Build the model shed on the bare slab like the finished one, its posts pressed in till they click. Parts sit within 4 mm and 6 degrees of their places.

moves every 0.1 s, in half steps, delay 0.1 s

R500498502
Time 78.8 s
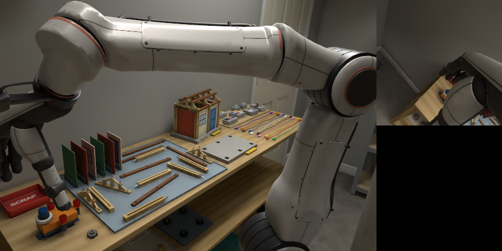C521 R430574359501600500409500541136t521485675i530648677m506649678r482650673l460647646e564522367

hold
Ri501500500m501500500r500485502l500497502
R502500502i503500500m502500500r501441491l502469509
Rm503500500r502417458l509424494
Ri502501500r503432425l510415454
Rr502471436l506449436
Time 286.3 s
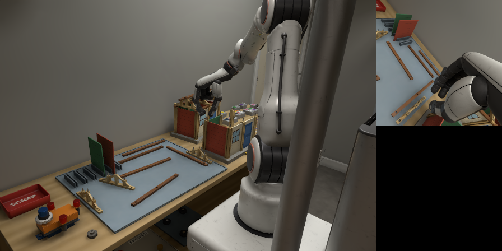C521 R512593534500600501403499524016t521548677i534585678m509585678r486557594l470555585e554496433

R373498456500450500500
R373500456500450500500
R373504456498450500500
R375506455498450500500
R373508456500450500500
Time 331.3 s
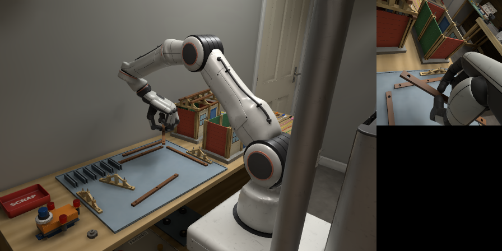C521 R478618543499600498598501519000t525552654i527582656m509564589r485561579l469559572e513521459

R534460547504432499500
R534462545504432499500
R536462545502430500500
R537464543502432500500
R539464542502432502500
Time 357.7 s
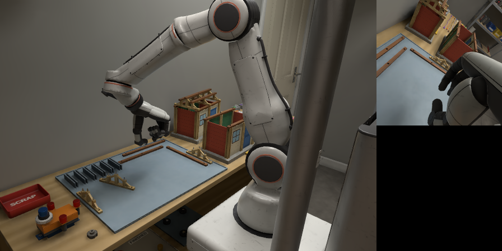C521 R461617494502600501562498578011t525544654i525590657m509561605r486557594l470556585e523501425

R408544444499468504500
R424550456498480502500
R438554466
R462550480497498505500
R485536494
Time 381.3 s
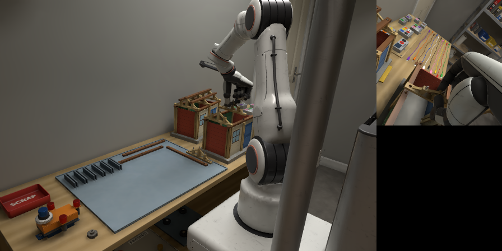C521 R556598569504600504572494569000t525553654i526579656m509564589r485561579l469559572e550500444

R499506496498498498500
R500508498
R502508498
R501506496
R502504498
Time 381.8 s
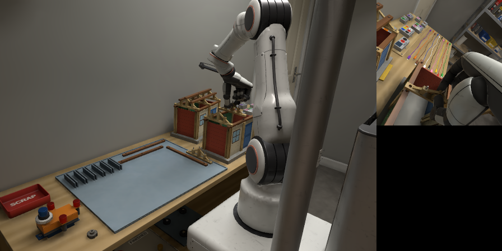C521 R556600569505600503572494569000t525553654i526579656m509564589r485561579l469559572e550500445

hold
R500498498
hold
hold
R500498498500498500500
hold
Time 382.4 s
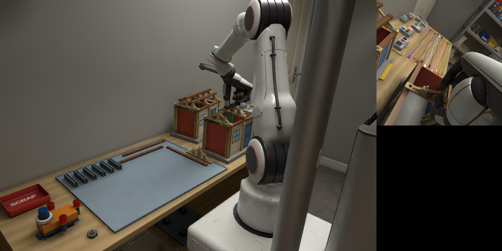C521 R556600569505600503571494570000t525553654i526579656m509564589r485561579l469559572e550500445

R502500498
R502504498
R502508498
R500510498
R500510498
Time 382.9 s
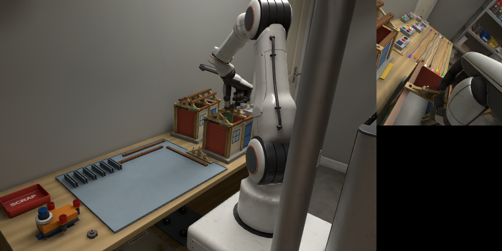C521 R556602569505600503571495570000t525553654i526579656m509564589r485561579l469559572e550500445

R500510498
R502508498
hold
hold
R500500498t501511495i502488493
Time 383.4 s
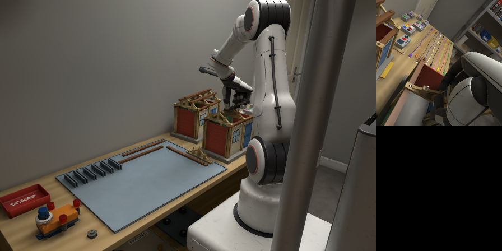C521 R556604569505600503571494570000t525552654i526579656m509564589r485561579l469559572e550500446

Rt501505498i501494497
Rt500499500i501500500
Ri500501500
Rt500498500i500502500
Rt500498500i499502500
Rt500496500i499504500
Rt500495500i499506500m500498507r500498506l501497504
Rt500497500m500497510r500498505l500498504
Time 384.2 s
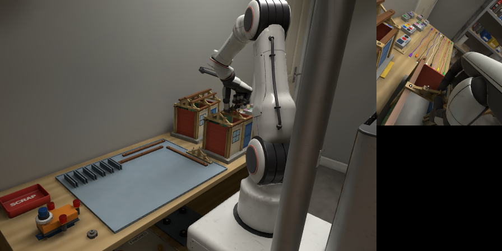C521 R556604569505600503571494570006t525547654i525586656m509563593r485559583l469557575e550500446

Rm500498511r500497509l501498507
Rt500499501m499500508
Rm499501506r500499507
R502494498m500500503r500500503l500500502
R502486498m500500502r500500503l500500502
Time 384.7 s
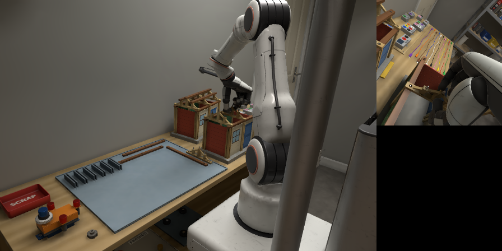C521 R556604569505600503571494570008t525546655i525588656m509562604r486557592l469556581e550500446

R500474498r500500502l500500502
R497456496l501500502
R497440492
R487424484l501499501
R473414470l501499501
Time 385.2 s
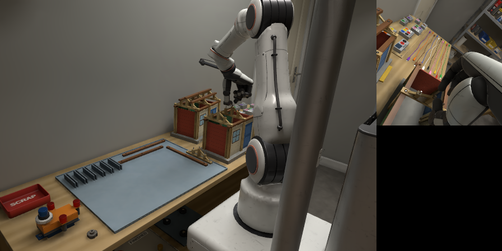C521 R554589567505600503571494570008t525546655i525588656m509561605r486557594l470556584e550498441

R449426449498502502500
R430454428
R418490416496502503500
R417522414496502503500
R418552416496504503500
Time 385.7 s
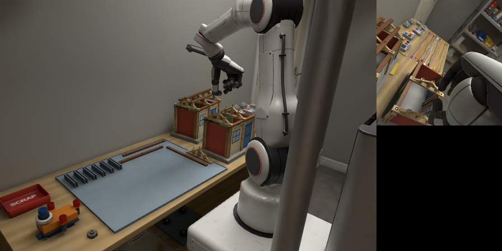C521 R536582550503600503573496569008t525546655i525588656m509561605r486557594l470555584e550495427

R422570419496504503500
R429586426494504503500
R441596437
R453610449497502505500
R466618463497502505500
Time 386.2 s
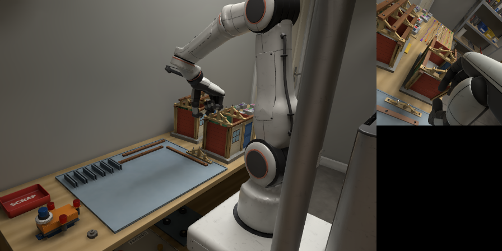C521 R517609531502600501575498566008t525546655i525588656m509561605r486557594l470555584e545495427

R485620480
R502612500496502503500
R518596511
R526576520
R523550519
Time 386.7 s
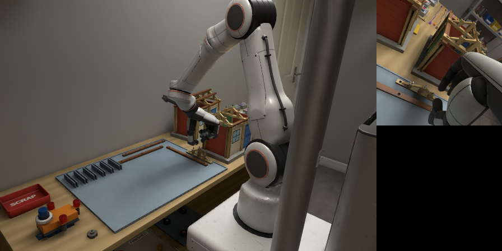C521 R519633532501600499576500565008t525546655i525588656m509561605r486557594l470555584e537500441

R518532511502500502500
R511518506
R504508501
hold
R502500498
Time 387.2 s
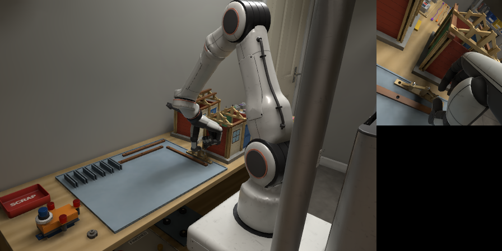C521 R521639534500600500576500565008t525546655i525588656m509561605r486557594l470555584e536502444

hold
hold
R512506500
R520516501
R516534501
R508548499
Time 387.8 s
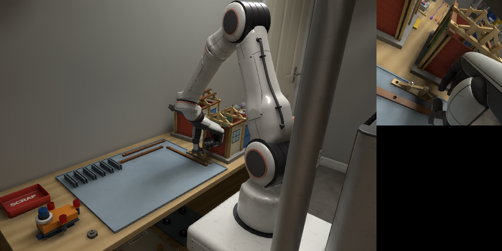C521 R524643534500600500576500565008t525546655i525588656m509561605r486557594l470555584e536503446

R502542498
R502526498500500500500
R500510498
hold
hold
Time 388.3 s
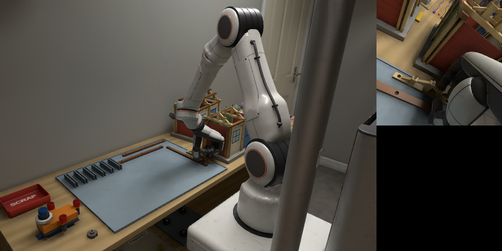C521 R524649534500600499576500565008t525546655i525588656m509561605r486557594l470555584e534506451

hold
R502498500
hold
R504498501
hold
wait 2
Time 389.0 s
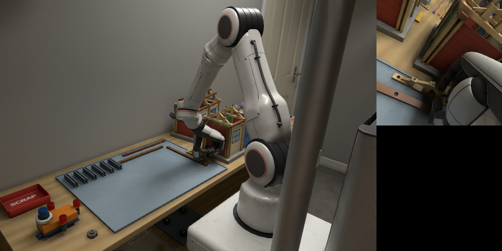C521 R524649535500600500576500565008t525546655i525588657m509561605r486557594l470555584e534506451

Rt500505500i501495500
hold
Ri500495500
Rt500503500i500495500
Ri500495500
Rt500503500i501495500
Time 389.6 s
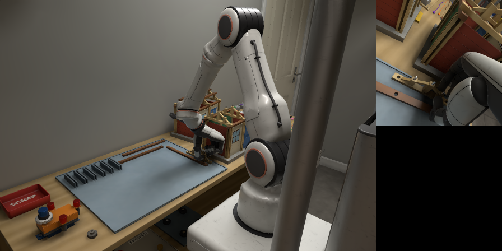C521 R524649535500600500576500565000t525551655i526580657m509561605r486557594l470555584e534506451

Rt500501499i500498499
Rt500507496i501493496m500500497r500500497l500501498
Rt501512493i502488492m500500495r500500496l501500496
Rt502513493i503487492r500500496l501501496
Rt502514494i503486493m500500495r500500496l501501496
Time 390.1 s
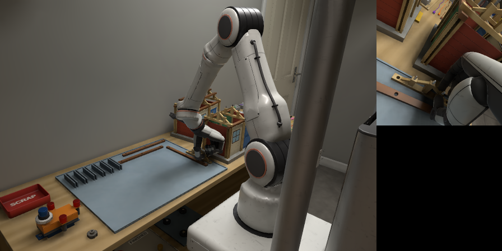C521 R524649535500600500576500565000t525553654i527579656m509561600r486557590l470556580e534506451

Rm500500496r500500496l501501497
Rm500500496r500501496l500501497
Rm500500496r500501496l500501497
Rm500500496r500501496l500501497
Rm500500496r500501496l500501497
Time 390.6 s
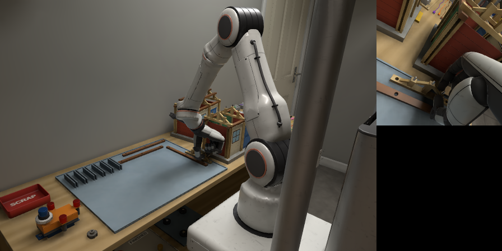C521 R524649535500600500576500565000t525553654i527579657m509562593r486558583l469558575e534506451

R500496498m500501497r500501497l500501497
R500488498
R500476498m500502498r499502498l500501499
R494464491
R482450477
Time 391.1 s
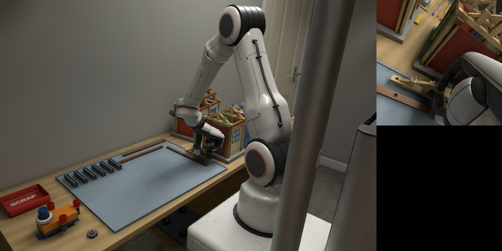C521 R523645534500600500576500565000t525553654i527579657m509564589r486560580l469560572e535504447

R478430465
R483412458
R500394462
R521384468500498498500
R542378481
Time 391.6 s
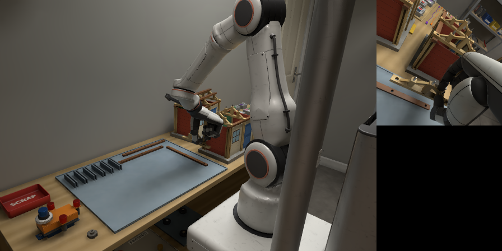C521 R521620525501600501575499566000t525553654i527579657m509564589r485560580l469560572e545495428

R560384496
R574396516500500498500
R585404535
R586416553500498498500
R588428571501498496500
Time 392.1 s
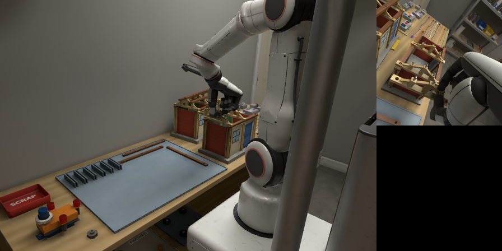C521 R541592530501600501574499567000t525553654i527579657m509564589r485560580l469560572e555493413

R584442584
R584452594503498495500
R581466600
R576480605
R572494610504500497500
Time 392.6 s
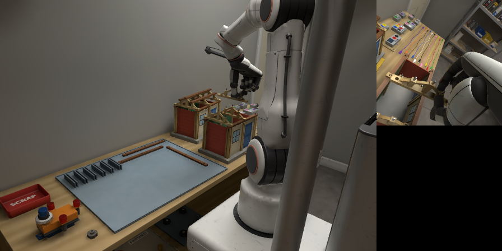C521 R563581555502600501573498568000t525553654i527579657m509564589r485560580l469560572e554494428

R571508612505500495500
R564526605
R553546593506498497500
R542562570t503513494i502486492r500501499
R525568543
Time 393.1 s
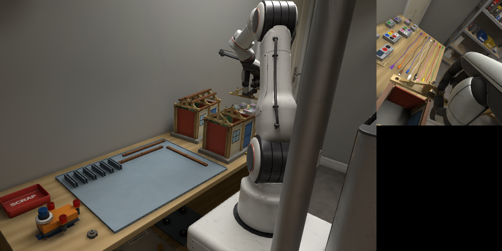C521 R579590581503600502572496569000t525553654i528579657m509564589r486560580l469560572e556503452

R514560522
R505544507
R502526500
R500512498
hold
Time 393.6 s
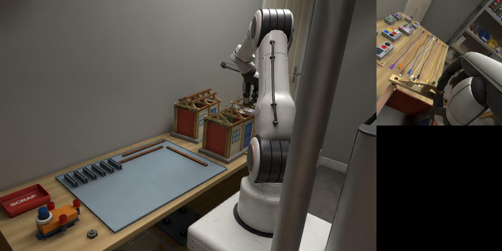C521 R581601584504600503573495569000t526553654i529578657m509564589r486561579l469560572e557506457

hold
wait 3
R499498496
R497498494
hold
hold
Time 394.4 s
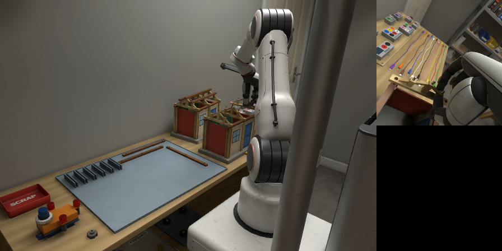C521 R581601584504600504573494569000t526553654i529578657m509564589r486561579l469560572e557506456

hold
R502502498500504500500
R502504498502508498500
R501506496502510498500
R499506494500508498500
R499506496t503513494i499486491
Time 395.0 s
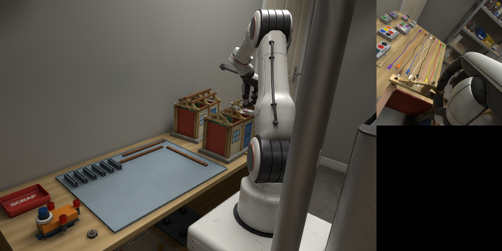C521 R581603583505600504576493564000t526553654i529578657m509564589r486561579l469560572e556506458

R500504498
hold
Ri503487492
hold
hold
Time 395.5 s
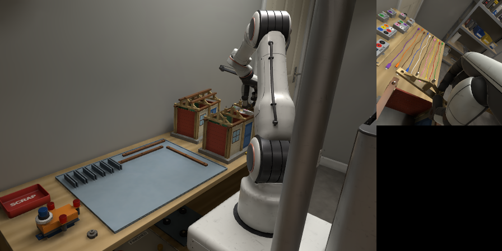C521 R581604583506600503577493564000t527553655i527578656m509564589r486561579l469560572e556507458

hold
R499494496
R499492496
R500490498
R500492498
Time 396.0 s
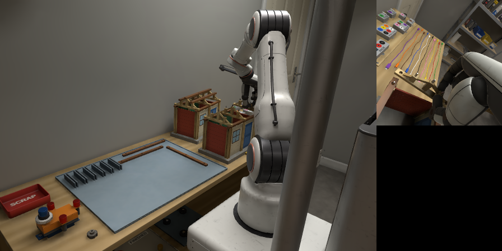C521 R581603583506600503577493564000t527553655i527578656m509564589r486561579l469560572e556506458

R500492498
R500492498
R500492498
hold
hold
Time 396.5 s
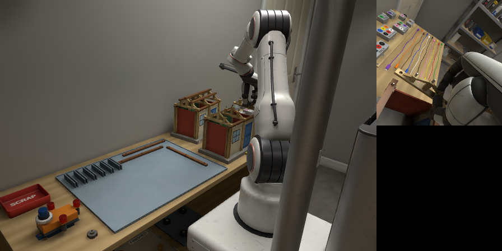C521 R581601583506600503577493564000t527553655i527578656m509564589r486561579l469560572e556506458

hold
R502502498498488502500
R502506498495476507500
R504506497495476509500
R502504498497480507500
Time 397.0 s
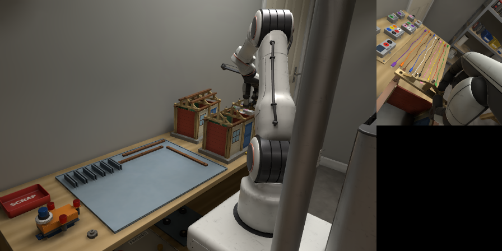C521 R581603583502600501568498573000t527553655i527578656m509564589r486561579l469560572e558506457

R502502498499488504500
R500500498
R500500498
hold
hold
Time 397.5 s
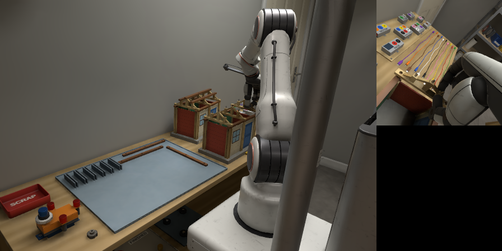C521 R581604584500600500564500577000t527553655i527578656m509564589r486561579l469560572e559506456

hold
R499496496500498500500
R500496498
R500500498
R500506498
R500508498
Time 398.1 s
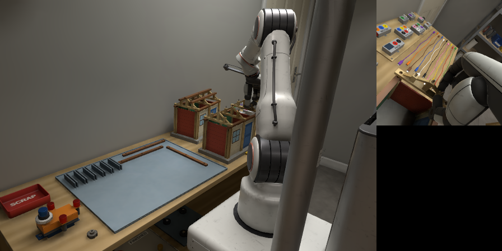C521 R581604584500600500564500577000t527553655i527578656m509564589r486561579l469560572e559506457

R500508498t501514493
R499510496
R499510496
R499506496
hold
